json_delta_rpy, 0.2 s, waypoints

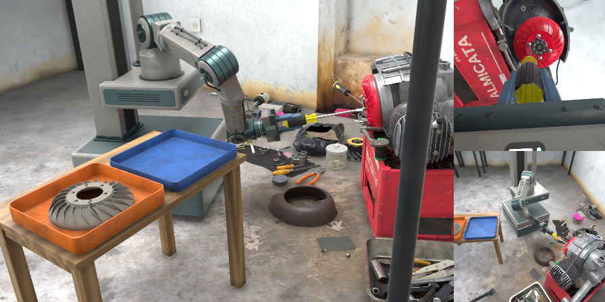R 558 -18 336, 98 13 18, -14 -23 96, 31. Base. Camera 746 -1589 952, -25 87 -42, 97 25 -6

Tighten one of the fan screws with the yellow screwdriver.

{"arm": {"position": {"x": 1.1, "y": -1.1, "z": 2.0}, "rotation": {"roll": 0.3, "pitch": -0.5, "yaw": -0.3}, "grip": 0.19}}
